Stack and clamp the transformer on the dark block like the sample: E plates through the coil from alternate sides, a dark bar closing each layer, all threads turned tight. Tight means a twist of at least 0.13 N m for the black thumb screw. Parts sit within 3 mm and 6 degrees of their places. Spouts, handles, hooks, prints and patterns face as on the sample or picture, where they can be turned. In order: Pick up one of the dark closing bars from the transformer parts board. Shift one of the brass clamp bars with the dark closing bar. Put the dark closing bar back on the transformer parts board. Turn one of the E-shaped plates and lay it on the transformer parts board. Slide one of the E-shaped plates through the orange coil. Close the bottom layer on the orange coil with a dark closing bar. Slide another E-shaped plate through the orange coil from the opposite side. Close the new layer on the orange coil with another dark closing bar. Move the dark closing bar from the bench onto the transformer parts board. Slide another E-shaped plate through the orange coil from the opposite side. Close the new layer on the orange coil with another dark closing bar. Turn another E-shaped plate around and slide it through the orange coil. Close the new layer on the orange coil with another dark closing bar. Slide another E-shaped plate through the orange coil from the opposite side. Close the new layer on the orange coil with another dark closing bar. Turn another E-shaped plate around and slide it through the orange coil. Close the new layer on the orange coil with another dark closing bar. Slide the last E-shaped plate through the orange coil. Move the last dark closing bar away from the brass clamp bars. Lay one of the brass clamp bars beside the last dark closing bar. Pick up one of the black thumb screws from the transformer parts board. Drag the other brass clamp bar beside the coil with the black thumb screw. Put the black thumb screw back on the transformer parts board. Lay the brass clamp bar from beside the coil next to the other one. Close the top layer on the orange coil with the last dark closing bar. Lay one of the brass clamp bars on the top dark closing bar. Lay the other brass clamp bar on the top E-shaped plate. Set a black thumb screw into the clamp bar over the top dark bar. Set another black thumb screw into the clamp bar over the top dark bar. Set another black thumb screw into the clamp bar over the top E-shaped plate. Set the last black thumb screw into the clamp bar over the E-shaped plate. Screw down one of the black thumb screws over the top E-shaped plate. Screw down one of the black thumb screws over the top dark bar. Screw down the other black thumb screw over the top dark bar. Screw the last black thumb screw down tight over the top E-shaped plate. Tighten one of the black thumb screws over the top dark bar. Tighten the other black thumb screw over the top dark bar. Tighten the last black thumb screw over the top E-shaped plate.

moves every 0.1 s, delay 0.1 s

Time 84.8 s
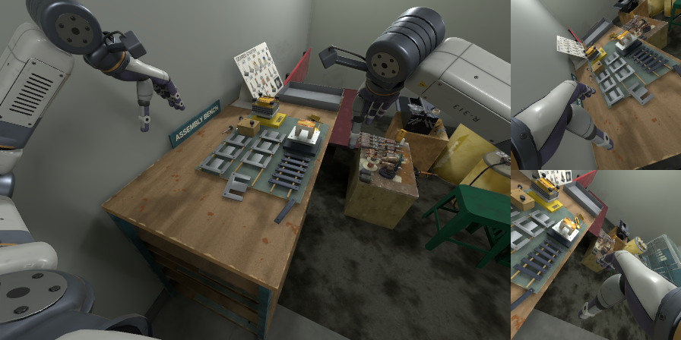C541 R559564361500600500542500591096t515488623i521606624m504606625r487607622l472604602e602542279 L445558367500600500458500409096t515512623i521394624m504394625r487393622l472396602e382562309 E525542

hold
B500500498
B500500492
B500500483
B500500474
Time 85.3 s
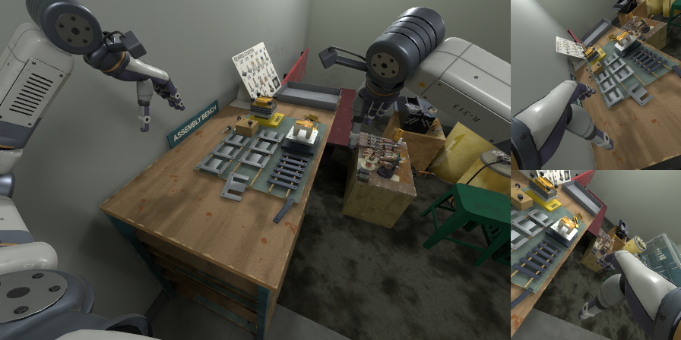C541 R559564361500600500542500591096t515488623i521606624m504606625r487607622l472604602e602542280 L445558367500600500458500409096t515512623i521394624m504394625r487393622l472396602e382562308 E525542

B500500467
B500500459
B500500452
B500500445
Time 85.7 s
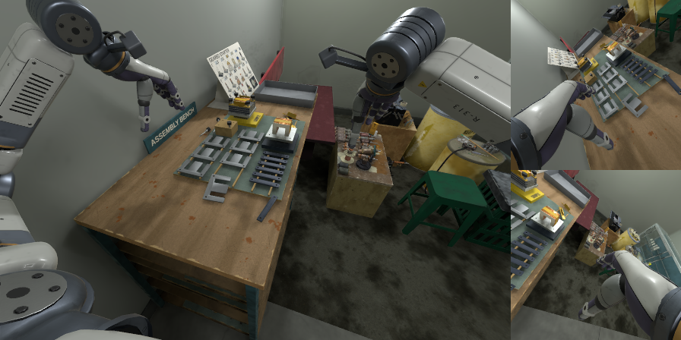C541 R559564361500600500542500591096t515488623i521606624m504606625r487607622l472604602e601542281 L445558367500600500458500409096t515512623i521394624m504394625r487393622l472396602e381562307 E525542

B500500438
B500500433
B500500429
B500500424
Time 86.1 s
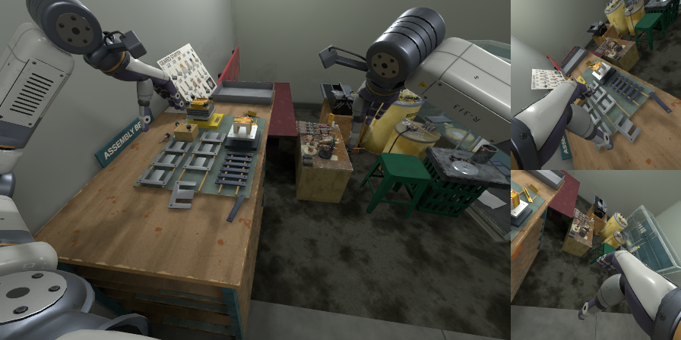C541 R559564361500600500542500591096t515488623i521606624m504606625r487607622l472604602e601542282 L445558367500600500458500409096t515512623i521394624m504394625r487393622l472396602e380562306 E525542

B500500421
B500500419
B500500417
B500500415
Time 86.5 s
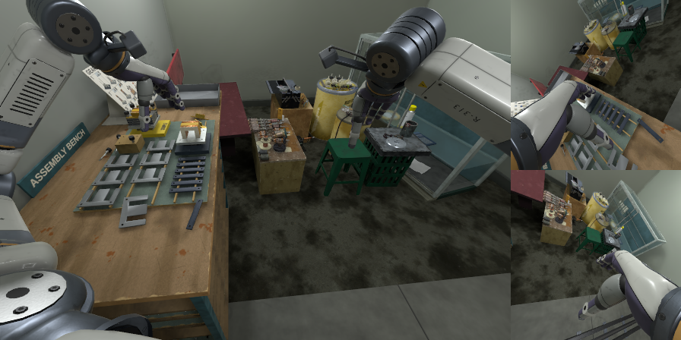C541 R559564361500600500542500591096t515488623i521606624m504606625r487607622l472604602e601542283 L445558367500600500458500409096t515512623i521394624m504394625r487393622l472396602e380562305 E525542

B500500416
B500500417
B500500420
B500500423
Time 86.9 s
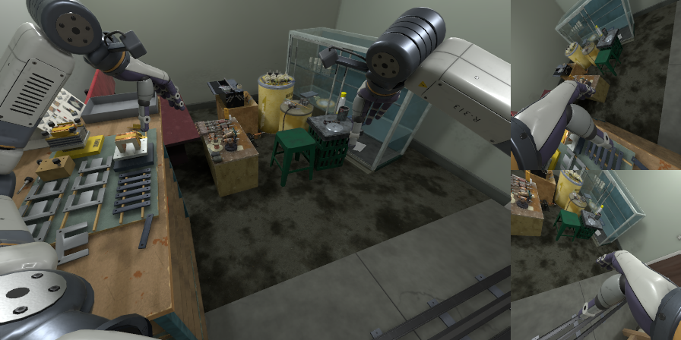C541 R559564361500600500542500591096t515488623i521606624m504606625r487607622l472604602e601542282 L445558367500600500458500409096t515512623i521394624m504394625r487393622l472396602e380562306 E525542

B500500425
B500500430
B500500434
B500500441
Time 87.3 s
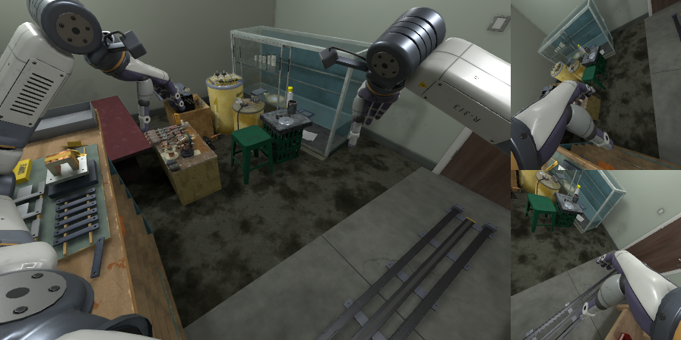C541 R559564361500600500542500591096t515488623i521606624m504606625r487607622l472604602e601542282 L445558367500600500458500409096t515512623i521394624m504394625r487393622l472396602e380562306 E525542

B500500446
B500500454
B500500461
B500500468
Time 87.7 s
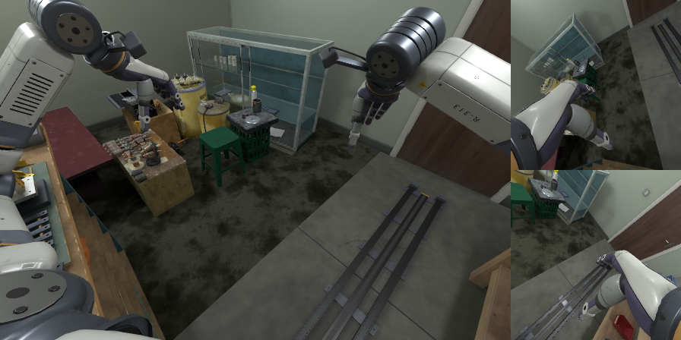C541 R559564361500600500542500591096t515488623i521606624m504606625r487607622l472604602e601542281 L445558367500600500458500409096t515512623i521394624m504394625r487393622l472396602e381562307 E525542

B500500476
B500500486
B499500494
B492503499
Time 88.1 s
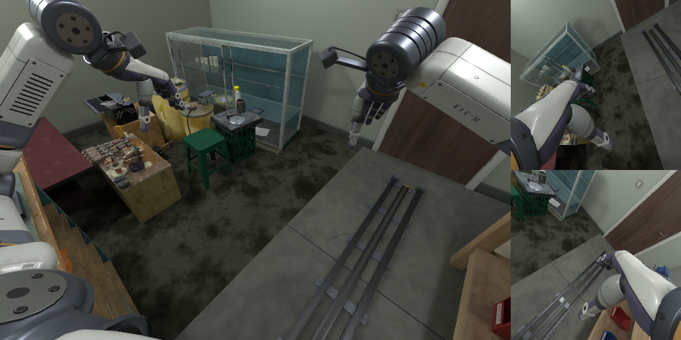C541 R559564361500600500542500591096t515488623i521606624m504606625r487607622l472604602e602542280 L445558367500600500458500409096t515512623i521394624m504394625r487393622l472396602e382562309 E525542

B479508500
B464512500
B454515500
B451517500
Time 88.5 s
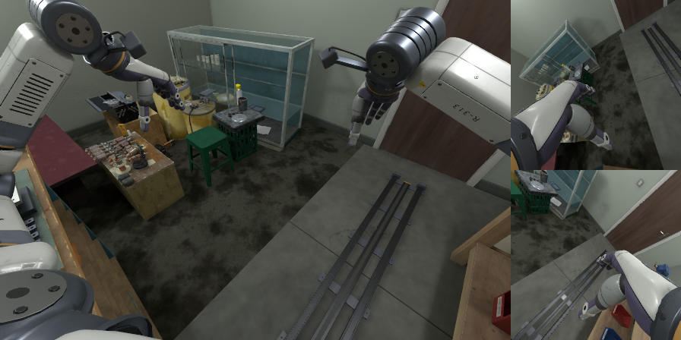C542 R559565361500600499542501591096t515488623i521606624m504606625r487607622l472604602e604542280 L445558367500600500458499409096t515512623i521394624m504394625r487393622l472396602e383561310 E524542

B457515500
B469511500
B485505500
hold
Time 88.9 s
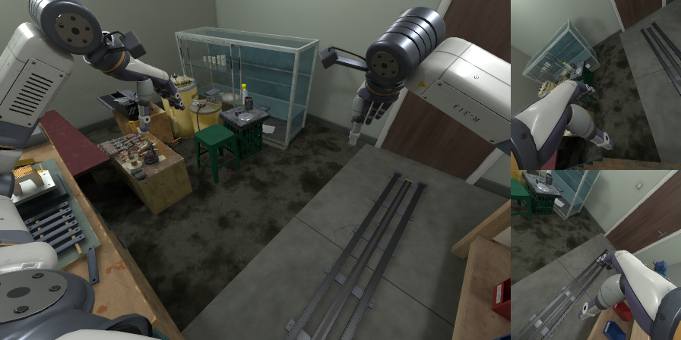C541 R559564361501600500542499591096t515488623i521606624m504606625r487607622l472604602e604542281 L445557368501600501458501409096t515512623i521394624m504394625r487393622l472396602e384562311 E525542

hold
hold
hold
hold
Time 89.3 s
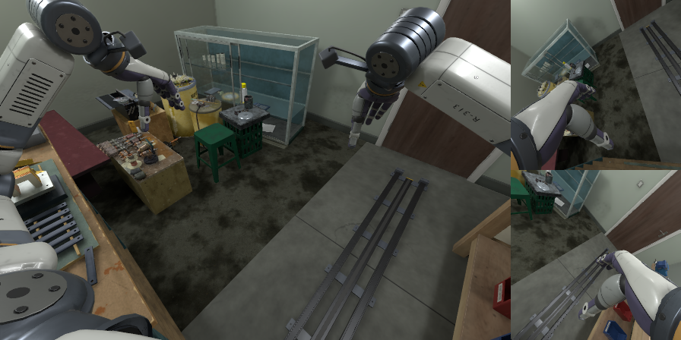C542 R559565361500600500542500591096t515488623i521606624m504606625r487607622l472604602e602542279 L445558367500600500458500409096t515512623i521394624m504394625r487393622l472396602e382561308 E524542

hold
hold
hold
hold
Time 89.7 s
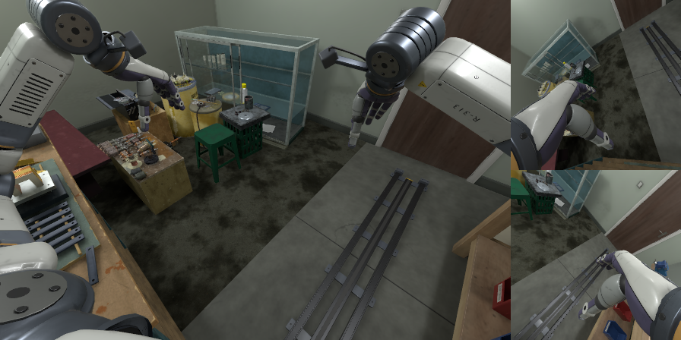C541 R559564361500600500542500591096t515488623i521606624m504606625r487607622l472604602e602542279 L445558367500600500458500409096t515512623i521394624m504394625r487393622l472396602e382562309 E525542

hold
E505499
E524496
E554491
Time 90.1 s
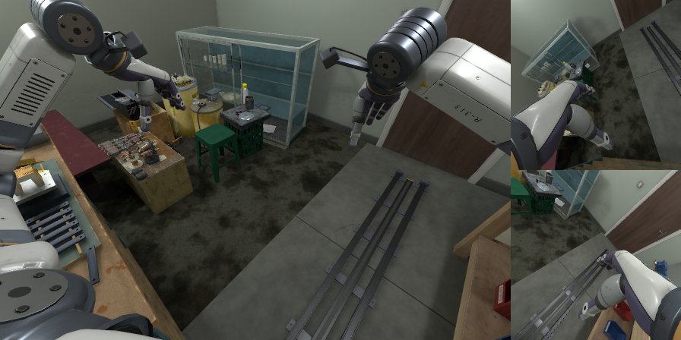C541 R561564360500600500543500590096t515488623i521606624m504606625r487607622l472604602e603542278 L447558368500600500457500410096t515512623i521394624m504394625r487393622l472396602e383562310 E525542

E588485
E618480
E636476
E642475
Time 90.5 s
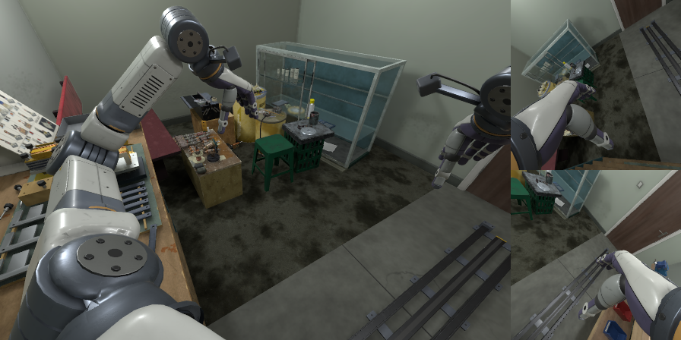C538 R604566328500600500573500569096t515488623i521606624m504606625r487607622l472604602e613544237 L500559377500600500427500431096t515512623i521394624m504394625r487393622l472396602e420563346 E546538

E632477
E609481
E574487
hold
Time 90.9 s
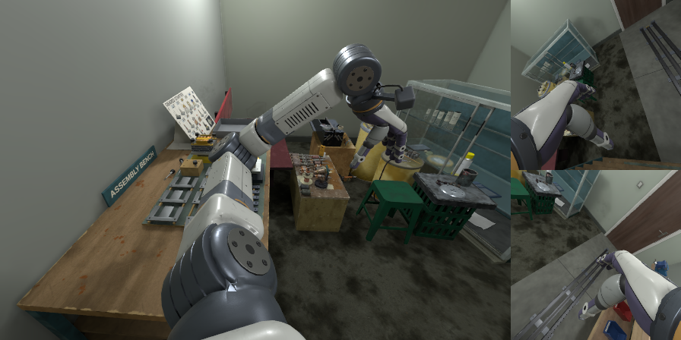C532 R640568259500600500598500521096t515488623i521606624m504606625r487607622l472604602e600546176 L577561354500600500402500479096t515512623i521394624m504394625r487393622l472396602e492565369 E578532

hold
hold
hold
hold
hold
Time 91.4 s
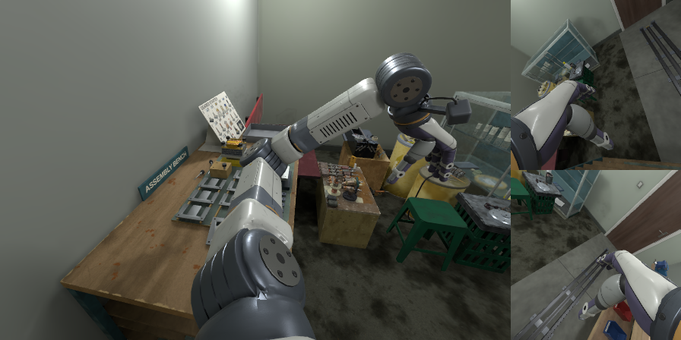C531 R642568246500600500599500512096t515488623i521606624m504606625r487607622l472604602e595546166 L588561346500600500401500488096t515512623i521394624m504394625r487393622l472396602e505565369 E583531

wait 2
L501499500501501499500
L504496499503502497500e506505499
L506493498505503495500e510506498
L508490498507503493500e511509498
L510487498510504490500e513511497
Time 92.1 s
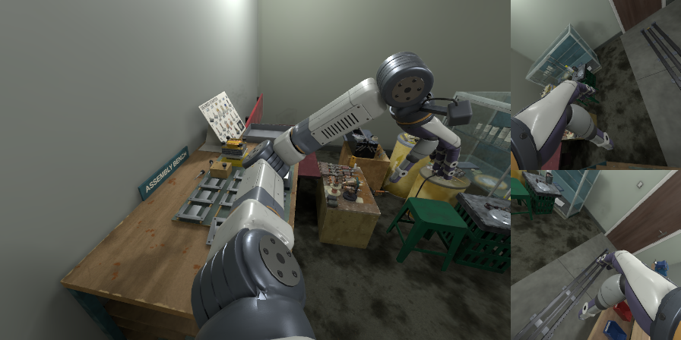C531 R642568246500600500599500512096t515488623i521606624m504606625r487607622l472604602e595546166 L589560346504600504401504491096t515512623i521394624m504394625r487393622l472396602e507567369 E583531

L511483498512505488500e516515496
L511478498513504486500e520516494
L511474499514503483500e524519491
L509470500515502482500e527521489
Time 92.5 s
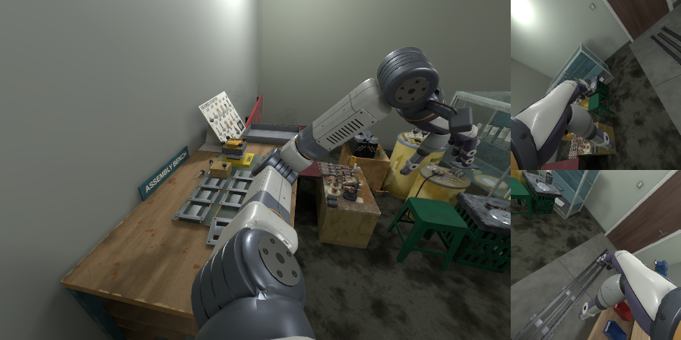C531 R642568246500600500599500512096t515488623i521606624m504606625r487607622l472604602e595546166 L594552346521596519402522499096t515512623i521394624m504394625r487393622l472396602e514572367 E583531

L505466502516500480500e528522487
L500464506516497479500e529522484
L494463509515493478500e532524480
L486463514514490478500e533524477
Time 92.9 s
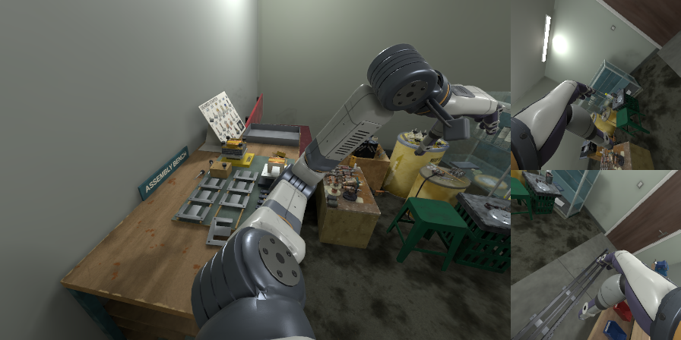C531 R642568246500600500599500512096t515488623i521606624m504606625r487607622l472604602e595546166 L598538348547579539413548507096t515512623i521394624m504394625r487393622l472396602e525581362 E583531

L477466519512486478500e533524473
L468473524509482480500e533524470
L460483529505479482500e532523467
L452495532501476484500e532522463
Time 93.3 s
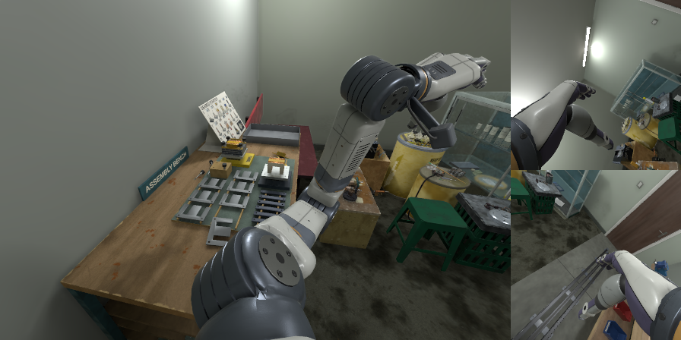C531 R642568246500600500599500512096t515488623i521606624m504606625r487607622l472604602e595546166 L589523356558554560431572502096t515512623i521394624m504394625r487393622l472396602e539591351 E583531

L447508535496473487500e530520461
L444520536491471489500e527517460
L444528536486470488500e523514462
L444532536483468487500e519511466
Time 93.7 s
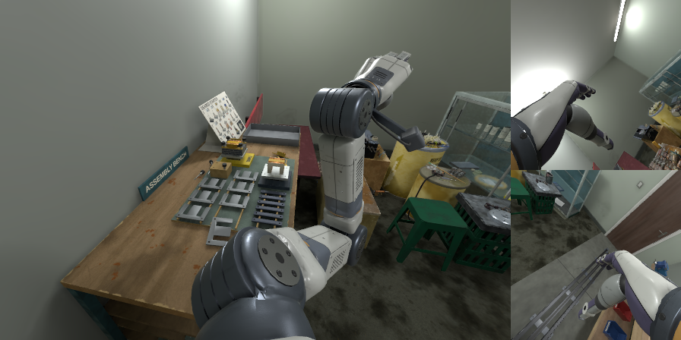C531 R642568246500600500599500512096t515488623i521606624m504606625r487607622l472604602e595546166 L567525371543547577451584476096t515512623i521394624m504394625r487393622l472396602e552600335 E583531

L440534537482466486500e516505472
L428535537482463488500e514497483
L410538535481461491500e513485496
L403540527480464494500e512474508
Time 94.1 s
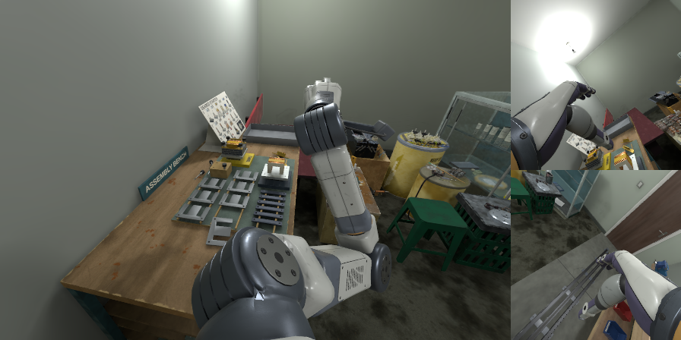C531 R642568246500600500599500512096t515488623i521606624m504606625r487607622l472604602e595546166 L540540387516562577488579439096t515512623i521394624m504394625r487393622l472396602e559602323 E583531

L409544517480471496500e509469514
L421549507479477496500e508469515
L436552498479482496500e505471514
L448554491478485495500e504473513
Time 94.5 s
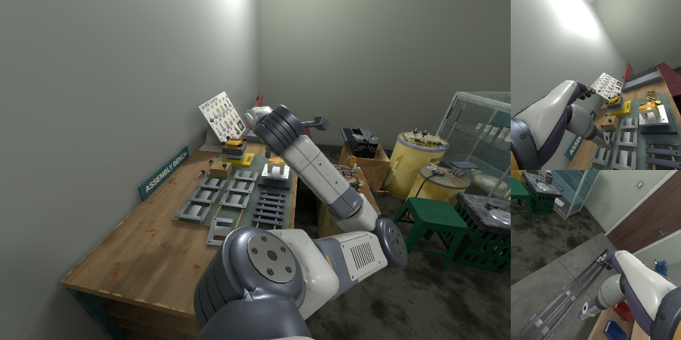C531 R642568246500600500599500512096t515488623i521606624m504606625r487607622l472604602e595546166 L502560394492582557523557421096t515512623i521394624m504394625r487393622l472396602e564590327 E583531

L459553486479488495500e501475512
L468551484480491495500e502476510
L477548482481494495500e501479509
L486542482483496495500e500482507
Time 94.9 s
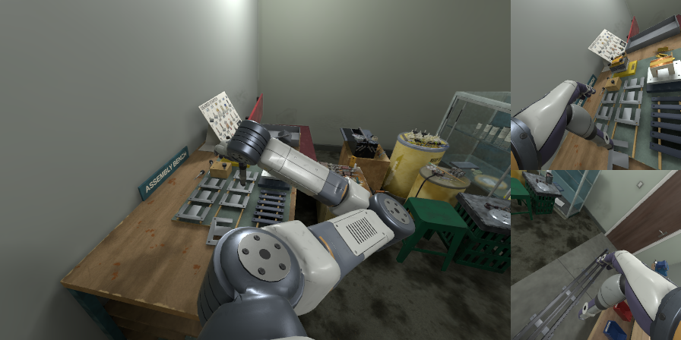C531 R642568246500600500599500512096t515488623i521606624m504606625r487607622l472604602e595546166 L484583387492596527541528413096t515512623i521394624m504394625r487393622l472396602e565579332 E583531

L491535483486497495500e500485506
L495528485489498496500e500488504
L497522488491499497500e500491503
L499515492494500498500e500493502
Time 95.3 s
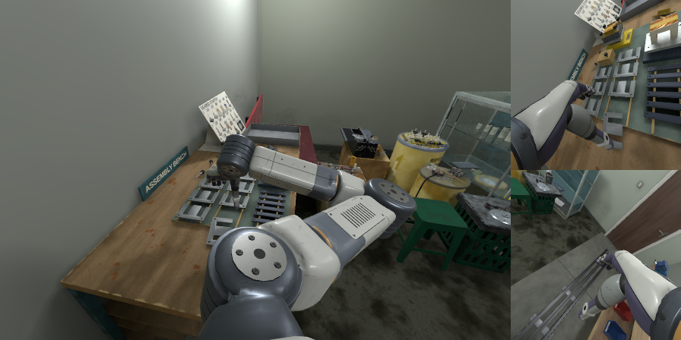C531 R642568246500600500599500512096t515488623i521606624m504606625r487607622l472604602e595546166 L479599379498600506546506412096t515512623i521394624m504394625r487393622l472396602e565572335 E583531

L499508495496500499500
L500503498
hold
hold
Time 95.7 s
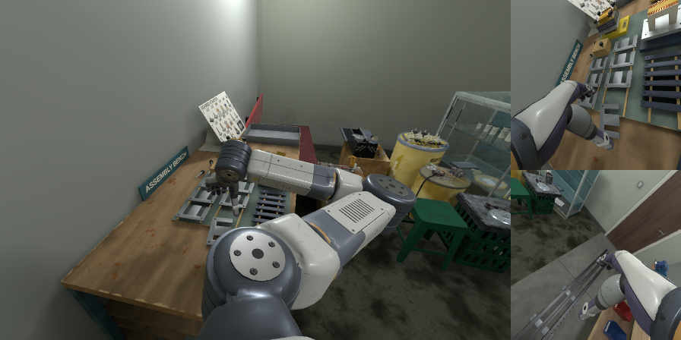C531 R642568246500600500599500512096t515488623i521606624m504606625r487607622l472604602e595546166 L479603377500600500546500411096t515512623i521394624m504394625r487393622l472396602e565571336 E583531

hold
Lm500502500
Li498500500m500519499r500511501l500502501
Li496500500m500544485r500542494l502524507
Li495500500m501555462r502564467l506554496
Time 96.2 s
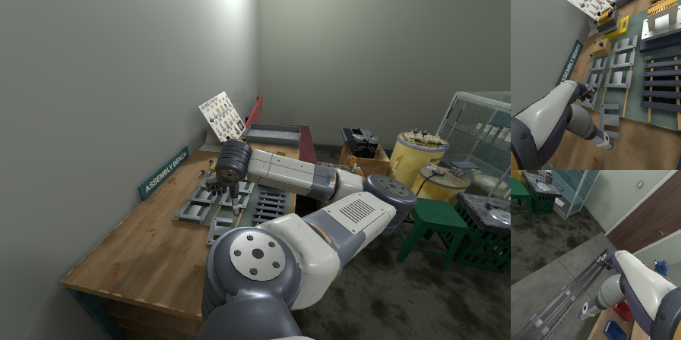C531 R642568246500600500599500512096t515488623i521606624m504606625r487607622l472604602e595546166 L479603377500600500546500411096t515512623i520394624m504406625r487400622l472397603e565571335 E583531

Lm502542456r503552448l507561468
Li498500500m502518468r502524456l504538454
Ll502512463
Lm501501494r500500495l500500483
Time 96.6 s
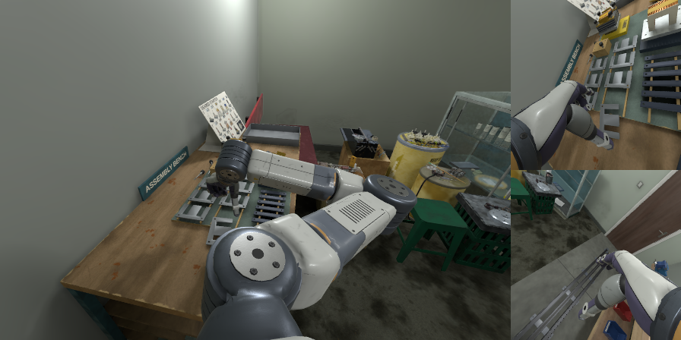C531 R642568246500600500599500512096t515488623i521606624m504606625r487607622l472604602e595546166 L479603377500600500546500411071t515512623i516396624m506456580r490460572l478462570e565571335 E583531

Lt500499500i500501500m500500496r500499495
L504498501499501501500t500488501i500511501
L511495503498502504500t500486501i500512501m500500498
L523499505496505510500t500485501i500515501r500500499
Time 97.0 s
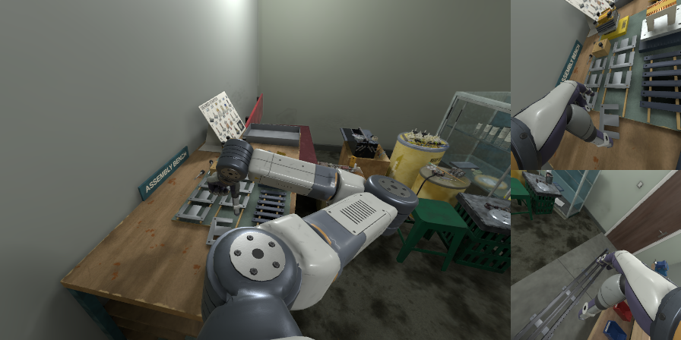C531 R642568246500600500599500512096t515488623i521606624m504606625r487607622l472604602e595546166 L480602377499600499546500411062t515506624i516402625m506456575r490459567l478461560e565571335 E583531

L536507508493509516500t500487500i500514500
L547514511491512521500t500487500i500513500
L553518513491513524500t500487500i500512500
L555521518492514527500t500488500i500512500
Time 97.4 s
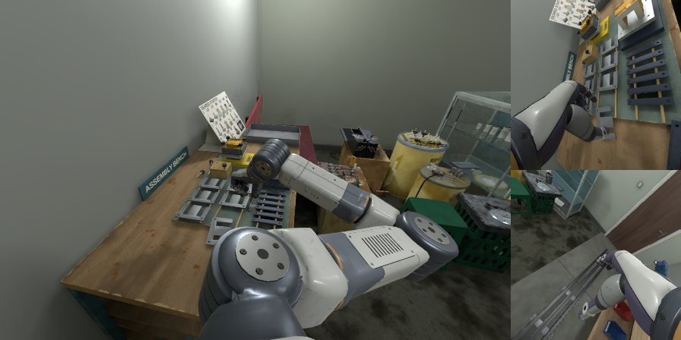C531 R642568246500600500599500512096t515488623i521606624m504606625r487607622l472604602e595546166 L495606380473596491533500406036t515489624i516419625m506456574r490460566l478461560e573580317 E583531

L552522524494514528500t500490500i500512500
L549523530495515528500t500491500i500510500e481548472
L547524533496515528500t500492500i500504500e467559488
L544526534497514528500t500497500i499503500e463555500
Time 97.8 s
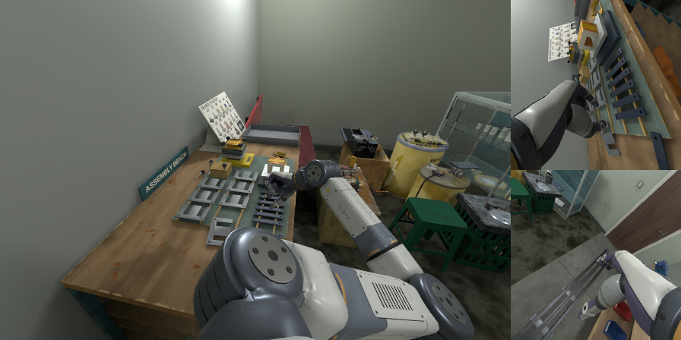C531 R642568246500600500599500512096t515488623i521606624m504606625r487607622l472604602e595546167 L515614391435576493512501401017t515476624i516432625m506456574r490460566l478461560e571598297 E583531

L540526536499514528500i499500500
L534523539501514527500t500494498i500508498m500500499r500500499l501499499
L527521540502514525500t500499500i500502500m499500500r500501500
L519518538503512522500t500493498i501507498m500500499r500500499
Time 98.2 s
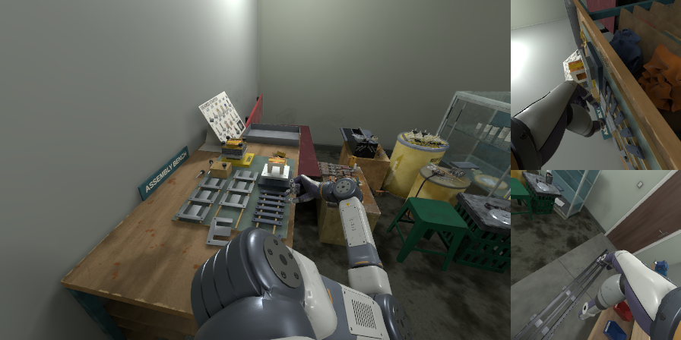C531 R642568246500600500599500512096t515488623i521606624m504606625r487607622l472604602e595546166 L531623407410544508492501400010t515472624i515437625m507456574r490460566l479461559e558615299 E583531

L515516534503510519500t501488497i502511497m500500497r500500497l500500497
L510514528503508515500t500501501i500497501m500500501r500499500l500500501
L507513523503507512500i499493502r500500501
L503510516502504507500m500500502l500500502
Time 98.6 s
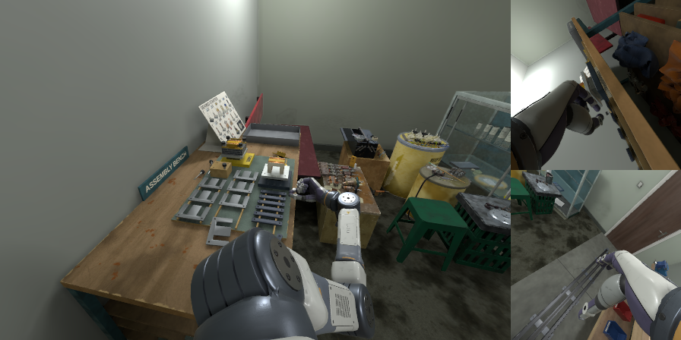C531 R642568246500600500599500512096t515488623i521606624m504606625r487607622l472604602e595546166 L537629420404518521478501402003t516466623i516440624m506457573r490460565l479461559e548621309 E583531

L499508508
L497505503500501500500
L497503501
hold
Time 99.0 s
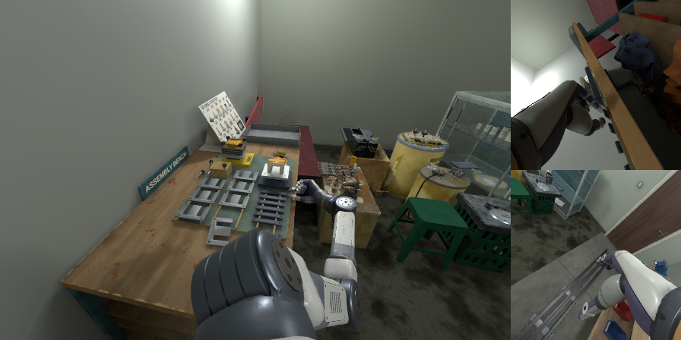C531 R642568246500600500599500512096t515488623i521606624m504606625r487607622l472604602e595546166 L537632424404514524475501403011t515472625i515435625m506456574r490460566l478461560e545622313 E583531

hold
hold
L500500500
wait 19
L499504501
L498507502
L496506503
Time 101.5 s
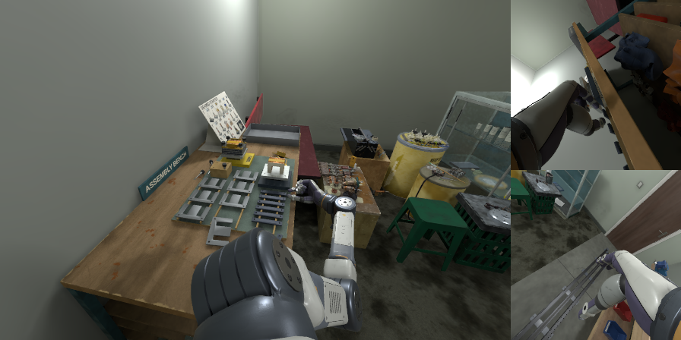C531 R642568246500600500599500512096t515488623i521606624m504606625r487607622l472604602e595546166 L536633424404514525475501403011t515472625i515435625m506456574r490460566l478461560e544622313 E583531

L494504502
L492502502
L492501501
L494500501
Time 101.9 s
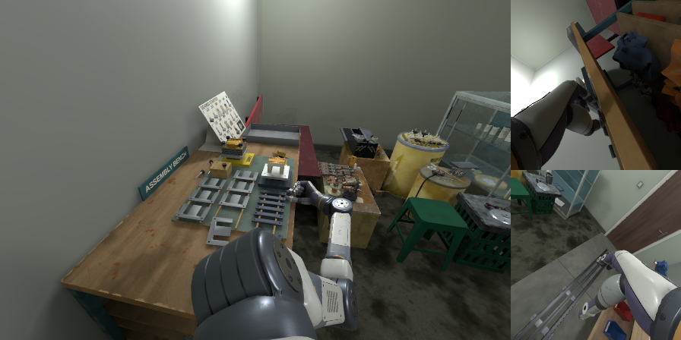C531 R642568246500600500599500512096t515488623i521606624m504606625r487607622l472604602e595546166 L534635425404514525475501403011t515472625i515435625m506456574r490460566l478461560e543623314 E583531

L496500501
hold
hold
hold
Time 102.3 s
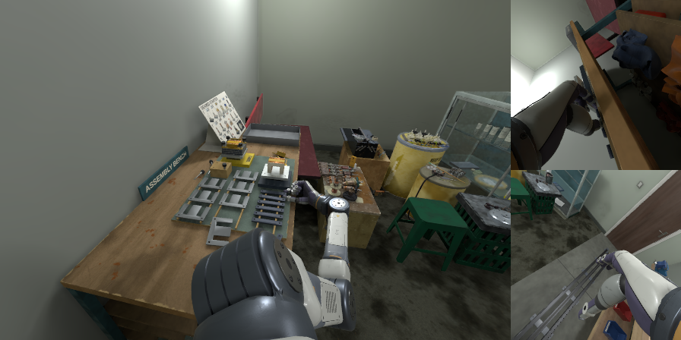C531 R642568246500600500599500512096t515488623i521606624m504606625r487607622l472604602e595546166 L532635425404514524475501403011t515472625i515435625m506456574r490460566l478461560e542624314 E583531

L500500499t500493500i500505500
hold
Lt500493500i500505500
Lt500494498i501506498
Lt502481493i504519493m500500498r500500498l501500498
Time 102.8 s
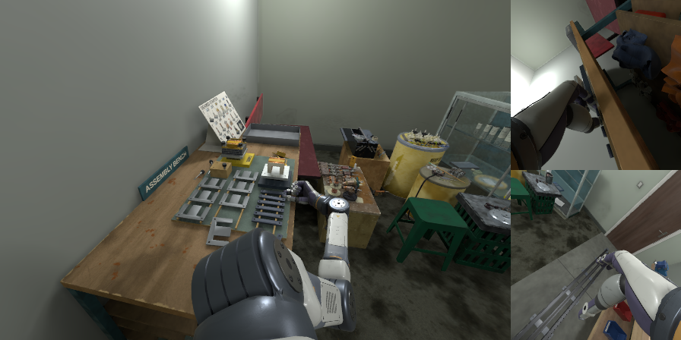C531 R642568246500600500599500512096t515488623i521606624m504606625r487607622l472604602e595546166 L532635425404514525475501403006t515467625i515437626m506457574r490460566l478461560e542624313 E583531

Lt504470486i506530486m500500497r500500497
Lt504466483i506533483m500500497l501500497
L500498500t504467484m500500497r500500497
L500494500m500500497r500500497l501500498
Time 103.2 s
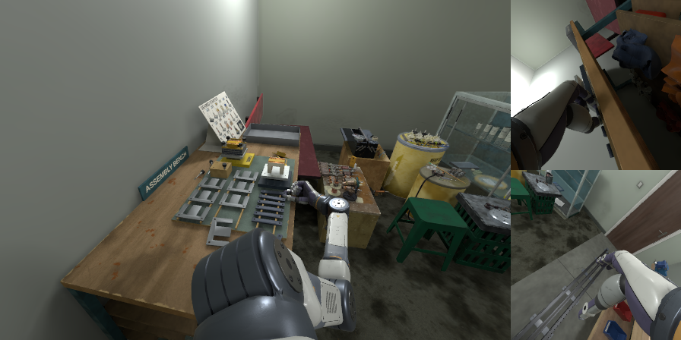C531 R642568246500600500599500512096t515488623i521606624m504606625r487607622l472604602e595546166 L532634425404514524475501403002t515465624i516439625m506456571r490460564l479461558e542624314 E583531

L500489500m500500497l500500498
L500487499m500500497r500500497l500500498
L500486499e507495498
L500486500m500500497r500499497l500499498e507495498
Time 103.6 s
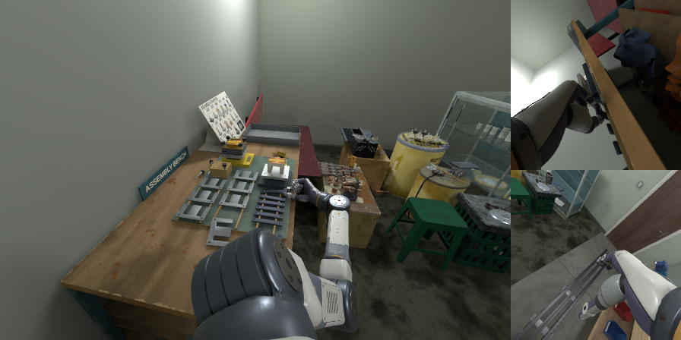C531 R642568246500600500599500512096t515488623i521606624m504606625r487607622l472604602e595546166 L532631425404514525475501403003t515465624i516439625m507456568r490460561l479461555e543623313 E583531

L500491500
Lm500500497r500499498l500499498
hold
hold
